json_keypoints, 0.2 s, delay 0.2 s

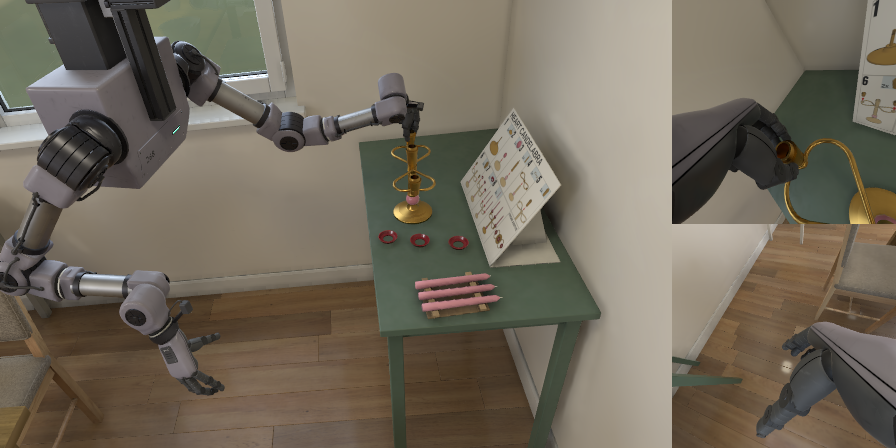R 242 -297 70, 36 55 -75, 26 -84 -49, 96, tips 15 -12 123, 26 105 124, 5 106 125, -16 106 122, -40 102 103. L 582 525 217, -1 0 -100, -21 -98 0, 30, tips 15 -24 124, 23 -70 125, 5 -69 125, -11 -40 61, -27 -38 55. Base. Camera 784 -922 1033, -25 74 -62, 97 24 -10
{"right": {"points": [198.7, -363.2, 160.8, 226.5, -248.8, 98.3, 256.6, -345.7, 42.0], "thumb": [15.0, -12.1, 123.1], "index": [25.9, 105.4, 124.4], "middle": [5.0, 106.4, 125.3], "ring": [-16.1, 106.2, 121.7], "little": [-39.7, 102.0, 103.2]}, "left": {"points": [583.1, 525.3, 336.7, 576.8, 500.9, 216.8, 587.2, 549.7, 216.7], "thumb": [15.1, -24.4, 124.0], "index": [22.5, -69.7, 125.3], "middle": [5.0, -68.8, 125.0], "ring": [-11.4, -39.9, 61.2], "little": [-27.1, -37.6, 55.5]}, "base": [0.0, 0.0, 0.000]}

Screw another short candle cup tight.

{"right": {"points": [199.0, -362.7, 160.7, 227.0, -248.4, 98.2, 257.1, -345.3, 42.0], "thumb": [15.0, -12.0, 123.1], "ring": [-16.1, 106.2, 121.8]}, "left": {"points": [583.0, 526.3, 336.7, 567.8, 516.6, 216.8, 597.0, 535.7, 216.6], "thumb": [16.1, -34.9, 122.0], "index": [22.5, -64.2, 124.3], "middle": [5.0, -63.8, 124.0], "ring": [-11.4, -41.1, 57.4], "little": [-27.1, -38.6, 52.9]}, "base": [0.1, 0.1, 0.000]}
